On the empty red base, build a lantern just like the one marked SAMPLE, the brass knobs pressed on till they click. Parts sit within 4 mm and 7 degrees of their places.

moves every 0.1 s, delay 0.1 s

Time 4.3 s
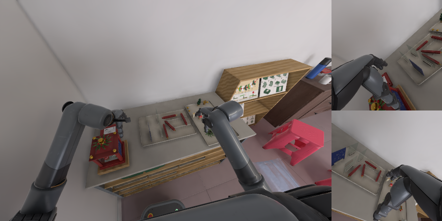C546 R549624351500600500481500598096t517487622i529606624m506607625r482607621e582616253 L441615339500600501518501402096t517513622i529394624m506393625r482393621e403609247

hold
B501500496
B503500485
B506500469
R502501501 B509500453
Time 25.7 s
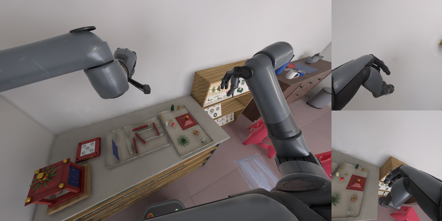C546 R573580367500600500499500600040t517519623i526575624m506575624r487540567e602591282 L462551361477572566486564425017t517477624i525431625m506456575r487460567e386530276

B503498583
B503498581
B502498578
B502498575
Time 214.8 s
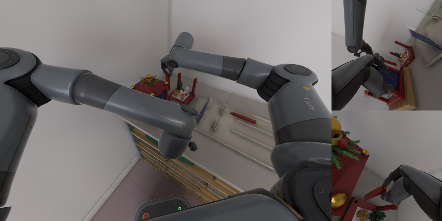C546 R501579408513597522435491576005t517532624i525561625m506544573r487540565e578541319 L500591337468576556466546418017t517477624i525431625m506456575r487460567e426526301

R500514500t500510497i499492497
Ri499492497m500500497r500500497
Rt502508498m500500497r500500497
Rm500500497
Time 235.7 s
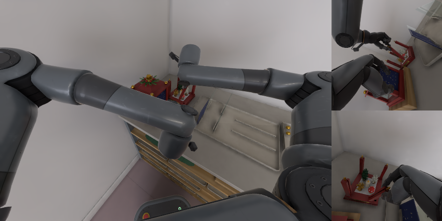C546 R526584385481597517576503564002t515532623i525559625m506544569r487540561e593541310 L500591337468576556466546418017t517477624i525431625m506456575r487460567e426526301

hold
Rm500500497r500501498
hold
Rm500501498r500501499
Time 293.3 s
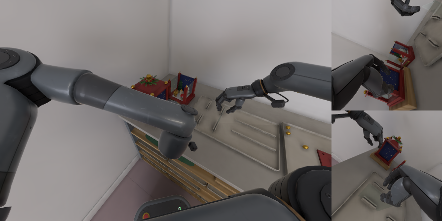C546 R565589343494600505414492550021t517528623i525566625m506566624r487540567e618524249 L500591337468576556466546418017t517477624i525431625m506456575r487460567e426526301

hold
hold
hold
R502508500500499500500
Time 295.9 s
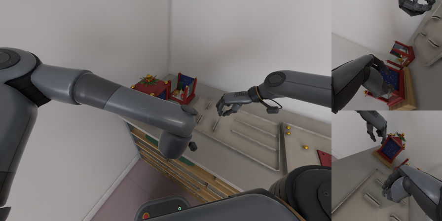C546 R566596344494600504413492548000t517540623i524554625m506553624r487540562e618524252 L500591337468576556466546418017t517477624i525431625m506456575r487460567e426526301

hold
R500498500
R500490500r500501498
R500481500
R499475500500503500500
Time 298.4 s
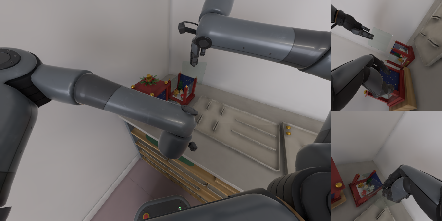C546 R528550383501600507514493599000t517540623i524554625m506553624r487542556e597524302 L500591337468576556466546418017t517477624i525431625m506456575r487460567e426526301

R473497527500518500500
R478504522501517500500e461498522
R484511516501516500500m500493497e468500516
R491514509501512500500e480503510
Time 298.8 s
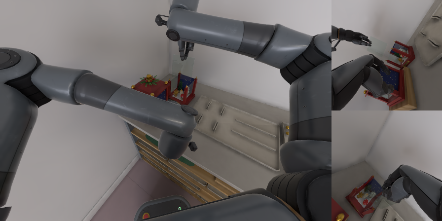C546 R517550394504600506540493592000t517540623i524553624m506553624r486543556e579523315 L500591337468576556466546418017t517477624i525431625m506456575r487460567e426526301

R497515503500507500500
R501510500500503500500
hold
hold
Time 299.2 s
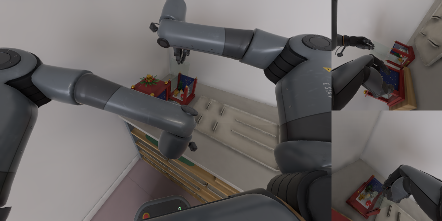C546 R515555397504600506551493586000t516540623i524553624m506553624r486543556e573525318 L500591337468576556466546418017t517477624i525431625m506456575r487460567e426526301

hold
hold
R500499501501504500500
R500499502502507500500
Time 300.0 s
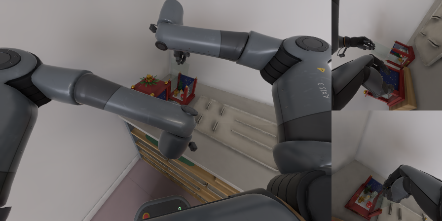C546 R515557398503599510561490578000t516540623i524553624m506553624r486543556e572525319 L500591337468576556466546418017t517477624i525431625m506456575r487460567e426526301

R503508499
R502505499
R499504499
R499504499
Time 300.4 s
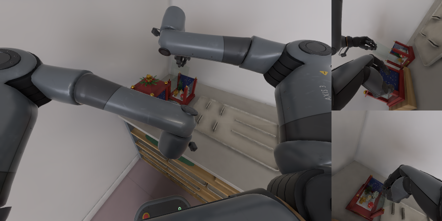C546 R516559397500599513562490578000t516540623i524553624m506553624r486543556e575527319 L500591337468576556466546418017t517477624i525431625m506456575r487460567e426526302

R502502498
R504500497
R503500497500501500500
R501500498500502500500
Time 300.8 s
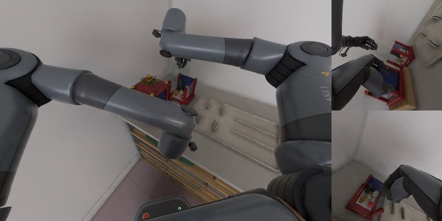C546 R517560397500599513562490578000t516540623i524553624m506553624r486543556e576528318 L500591337468576556466546418017t517477624i525431625m506456575r487460567e426526302

R499500499500502500500
R499499499500502500500
R500499499500502500500
R500500498
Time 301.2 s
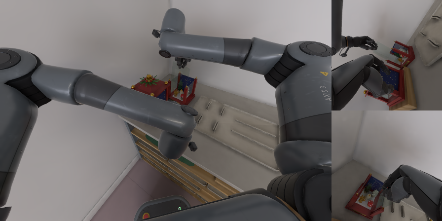C546 R517560396501599513565490576000t516540623i524553624m506553624r486543556e575528318 L500591337468576556466546418017t517477624i525431625m506456575r487460567e426526301

R500500498499499500500
R501500498499497499500
R502500499500496499500
R502500499499496499500
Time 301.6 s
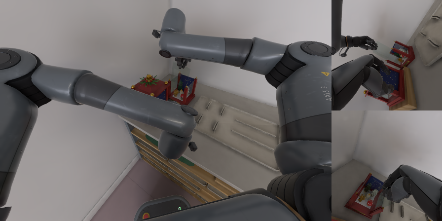C546 R517561395501599512563490577000t516540623i524553624m506553624r486543556e576528318 L500591337468576556466546418017t517477624i525431625m506456575r487460567e426526301

R499501500498497498500
R496501502498499497500
R495502503497500496500
R495502503497500496500
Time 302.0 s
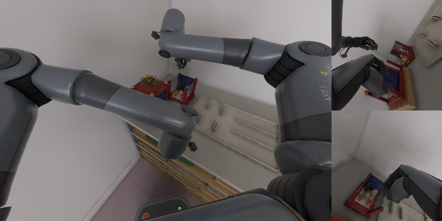C546 R516561396504599509560490579000t516540623i524553624m506553624r486543556e575528319 L500591337468576556466546418017t517477624i525431625m506456575r487460567e426526302

hold
hold
hold
R500499500
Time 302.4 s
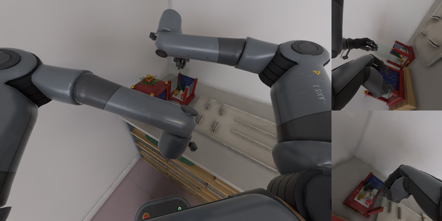C546 R516562396507600507560490580000t516540623i524553624m506553624r486543556e572528320 L500591337468576556466546418017t517477624i525431625m506456575r487460567e426526302

hold
R499500500500499500500
R499500500500498500500
R498500501
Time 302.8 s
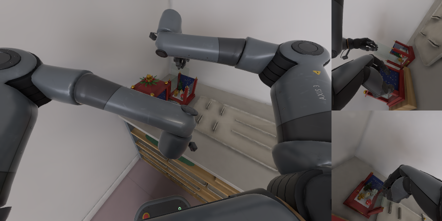C546 R515562396507599507559490580000t516540623i524553624m506553624r486543556e572528320 L500591337468576556466546418017t517477624i525431625m506456575r487460567e426526301

R497500502
R497499501500499500500
R498499500500498500500e500496499
R499499499500498500500
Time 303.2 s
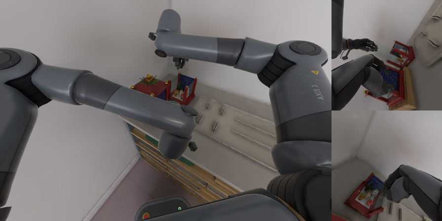C546 R514562397507600507558490581000t516540623i524553624m506553624r486543556e572528320 L500591337468576556466546418017t517477624i525431625m506456575r487460567e426526301

R500500498500498500500
R499500499500497500500
R499500499
R500502500500501500500
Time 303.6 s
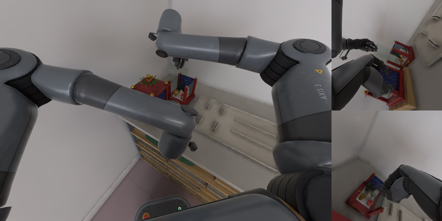C546 R514561397507599508554490583000t516540623i524553624m506553624r486543556e572527319 L500591337468576556466546418017t517477624i525431625m506456575r487460567e426526301

R501503501500503500500
hold
R500500500500501500500
hold
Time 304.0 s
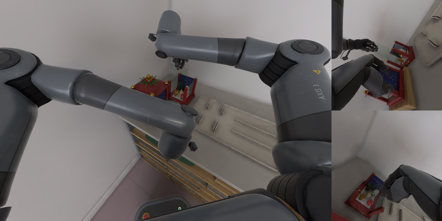C546 R514562397507600507557490582000t516540623i524553624m506553624r486543556e572527320 L500591337468576556466546418017t517477624i525431625m506456575r487460567e426526301

hold
hold
R500505500
R500512501500501500500
R500518501
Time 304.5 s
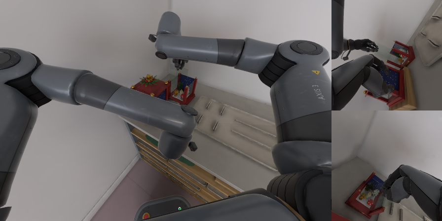C546 R514564397507600507557490582000t516540623i524553624m506553624r486543556e572528320 L500591337468576556466546418017t517477624i525431625m506456575r487460567e426526302

R500521500
R500526499
R500529499
R501531500e502509501
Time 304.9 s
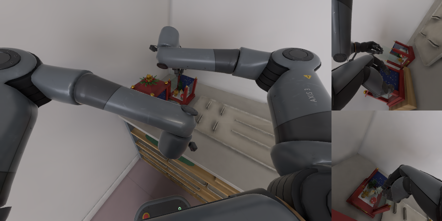C546 R514574397507600507558490581000t516540623i524553624m506553624r486543556e572532321 L500591337468576556466546418017t517477624i525431625m506456575r487460567e426526302

R500530500
R500526500
R500521500
R500516499
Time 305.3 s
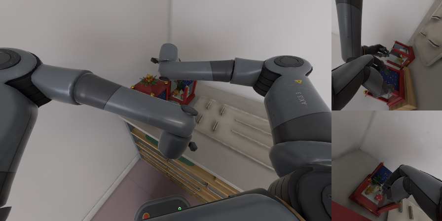C546 R514586397507599507558490581000t516540623i524553624m506553624r486543556e573536321 L500591337468576556466546418017t517477624i525431625m506456575r487460567e426526301

R499510499
R500505500
hold
hold
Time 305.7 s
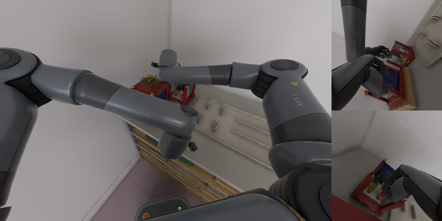C546 R514590397507599507557490581000t516540623i524553624m506553624r486543556e573539321 L500591337468576556466546418017t517477624i525431625m506456575r487460567e426526301

hold
R500501499t502510497i499494498m500496498
R500502499t500501500i500499500m500499500
R500502500t500499500i500501500m500501500
Rt500499500i500501500m500502500
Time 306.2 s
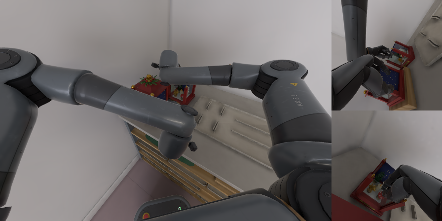C546 R514591397507599507558490581000t516538623i524554625m506554624r486543556e573539321 L500591337468576556466546418017t517477624i525431625m506456575r487460567e426526302

Rt500498499i500502499m500503499
Ri500503500m500503500
Rt500494500i501507500m500506500r500499504
Rr500499505
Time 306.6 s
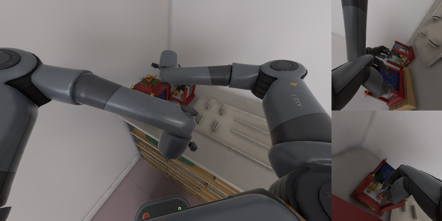C546 R514591397507599507558490581004t516536623i524557624m506557624r486543556e573539321 L500591337468576556466546418017t517477624i525431625m506456575r487460567e426526301

Rt500496501r500499505
R500498500m500502500r500499505
R500489500r500499505
R500479499t501498500i500503500m500503500r500499504
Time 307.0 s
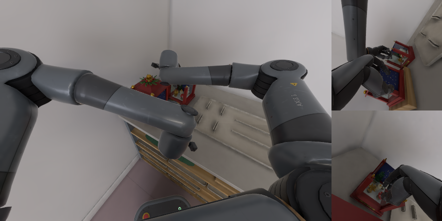C546 R514591397507600507557490581014t516531623i525562625m506562624r487541563e573539321 L500591337468576556466546418017t517477624i525431625m506456575r487460567e426526301

R501472498500501500500t501492500i501508500m500509500
R506469497t500487500i501513500m500514500e504484496
R520473490500504500500t500488500i501511500r500500501
R536481481500508500500
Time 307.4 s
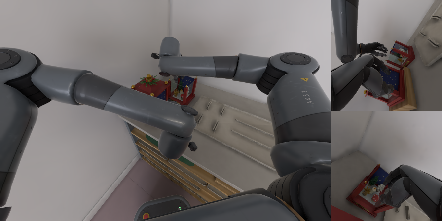C546 R517578396507599507559490580033t517523624i526572625m506572624r487541566e574534320 L500591337468576556466546418017t517477624i525431625m506456575r487460567e426526301

R546492476500510501500
R549500475500510501500
R549503475499511500500
R548504475499511500500e532494473
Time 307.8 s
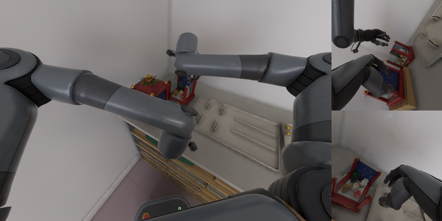C546 R536576386507600507570490571042t517517623i526576625m506576624r487541567e588531312 L500591337468576556466546418017t517477624i525431625m506456575r487460567e425526302

R548504474500511500500
R548503474500510500500
R549503474499510500500
R549503475499511500500
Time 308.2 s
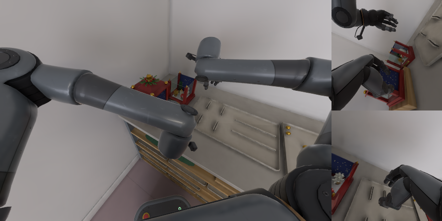C546 R557577375507600506580491559042t517517624i526576625m506576624r487541567e602529299 L500591337468576556466546418017t517477624i525431625m506456575r487460567e426526301

R547503474500512500500
R547503473500512500500
R547504473499513500500
R546504472499515501500
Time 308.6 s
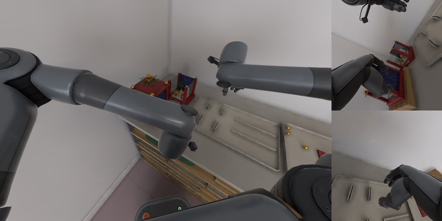C546 R578578363507600505589491544042t517517624i526576625m506576624r487541567e612527283 L500591337468576556466546418017t517477624i525431625m506456575r487460567e426526301

R545504471500516501500
R544504470500517500500
R543505470500518500500
R541505471500519501500
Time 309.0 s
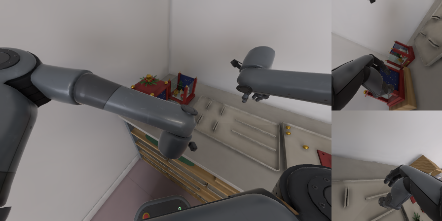C546 R598580351507600503598493521042t517517624i526576625m506576624r487541567e617524267 L500591337468576556466546418017t517477624i525431625m506456575r487460567e426526302

R538505472500519501500
R536505472500519500500
R534505472500519500500e500499479
R533505472500519501500e500501481
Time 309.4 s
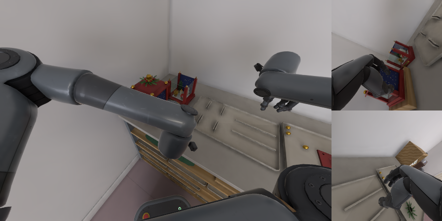C546 R615583338506600502600494492042t517517624i526576625m506576624r487541567e617522255 L500591337468576556466546418017t517477624i525431625m506456575r487460567e426526301

R532504473500518501500
R533504473500519500500
R533505473500519500500
R532505474500518501500
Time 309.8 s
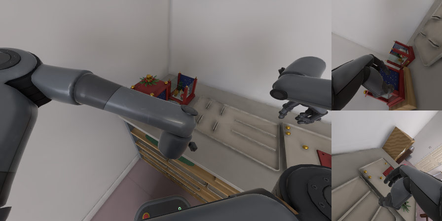C546 R629585326505600501593496464042t517517624i526576625m506576624r487541567e617522246 L500591337468576556466546418017t517477624i525431625m506456575r487460567e426526302

R532505473500518501500
R533504473500519501500
R533504473500519501500
R532505473500519500500
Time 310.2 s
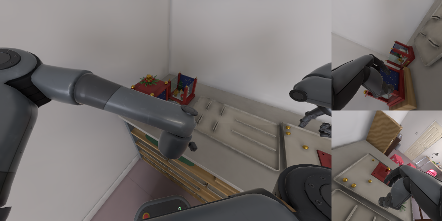C546 R643587314503600500580498440042t517517624i526576625m506576624r487541567e616520241 L500591337468576556466546418017t517477624i525431625m506456575r487460567e426526302

R532505473500519500500
R532505474500519501500e500502496
R533505473500518501500e501503498
R533505473500518500500e501502500
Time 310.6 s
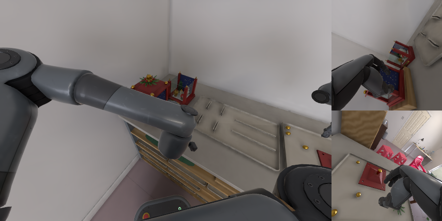C546 R657590303502600500559499420042t517517624i526576625m506576624r487541567e615520238 L500591337468576556466546418017t517477624i525431625m506456575r487460567e426526302

R532504473500519500500
R532505473500519501500
R532510474500518501500
R530514476500516500500
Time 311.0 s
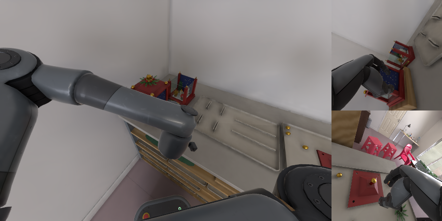C546 R672592291500600500534500406042t517517624i526576625m506576624r487541567e616521239 L500591337468576556466546418017t517477624i525431625m506456575r487460567e426526302

R520518484500511500500
R509520492500505500500
R502513498500502499500
hold
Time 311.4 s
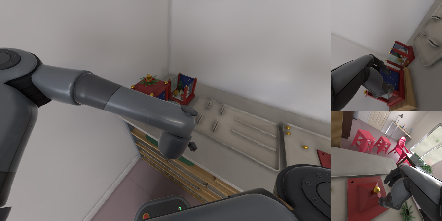C546 R679600284499600500521500402042t517517624i526576625m506576624r487541567e617522245 L500591337468576556466546418017t517477624i525431625m506456575r487460567e426526302

hold
hold
hold
R505505500500499500500
R510510499
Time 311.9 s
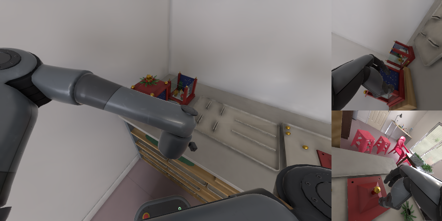C546 R679601285500600500520500402042t517517624i526576625m506576624r487541567e617522245 L500591337468576556466546418017t517477624i525431625m506456575r487460567e426526302

R511513499501499501500
R508513500
R504512500
R501509500
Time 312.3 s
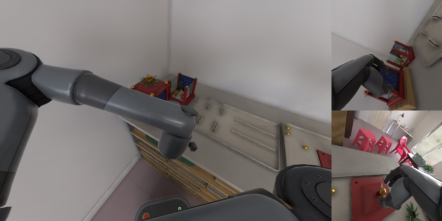C546 R683606284499600500522501402042t517517624i526576625m506576624r487541567e618524249 L500591337468576556466546418017t517477624i525431625m506456575r487460567e426526302

R500505499
hold
hold
Rt500504500i500497500m500498500
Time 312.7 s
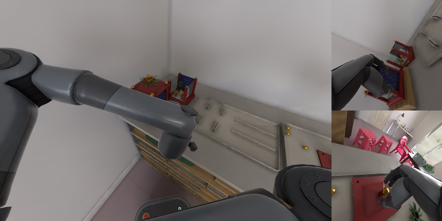C546 R684608284499600500522501402042t517517624i526576625m506576624r487541567e618524250 L500591337468576556466546418017t517477624i525431625m506456575r487460567e426526302

Rt500506500i500495500m500496500
hold
Rt500504500i500495500m500496500
Rt500504500i500495500m500496500
Ri500495500m500496500
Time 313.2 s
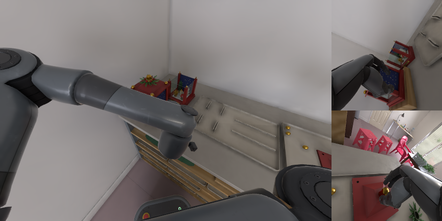C546 R684608284499600501522501402032t517523624i526571625m506572624r487541567e618524250 L500591337468576556466546418017t517477624i525431625m506456575r487460567e426526302

Rt500504500i500495500m500496500
Rt500504500i500495500m500496500
Rt500504500i500495500m500496500
Rt500504500i500495500m500496500
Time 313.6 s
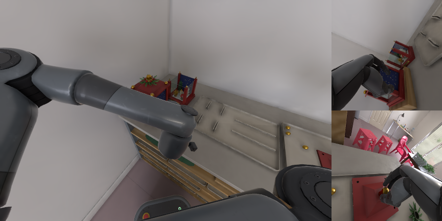C546 R684608284499600501522501402023t517527624i525565625m506567624r487541567e618524250 L500591337468576556466546418017t517477624i525431625m506456575r487460567e426526302

Rt500499500i500495500m500496500
Ri500499500m500496501
Rm500496501
Rm500495500
Rt500505499i500497499m500498499
Rt501512497i499494498m500496497r500500498
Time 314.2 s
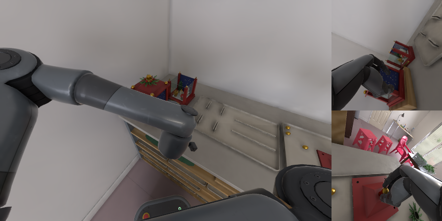C546 R684608284499600500522501402018t517526624i525561625m506560625r487541567e618524250 L500591337468576556466546418017t517477624i525431625m506456575r487460567e426526302

Rm500497498r500500497
Rt501512497i499494498m500495498
Rt501513497i499493498m500494498r500500497
Rt502514496i499492498m500494497r500500497
Rt502515496m500494497
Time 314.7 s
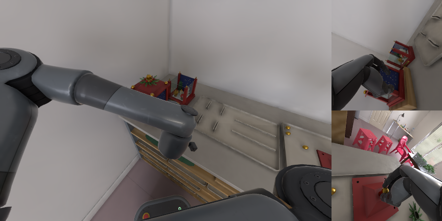C546 R684608284499600501522501402015t517529623i525560624m506560624r487541564e618524250 L500591337468576556466546418017t517477624i525431625m506456575r487460567e426526302

R500498500r500500497
R500490500
R499479501500498500500
R496471503500493500500r500501497
